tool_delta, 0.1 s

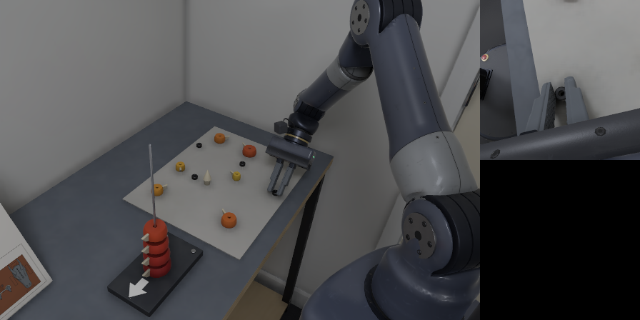R 143 644 750, -32 75 -58, -86 1 50, 15. Base. Camera 661, 5 60 80, 100 -8 0

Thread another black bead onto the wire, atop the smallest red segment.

R502500498500500500485 B500500500
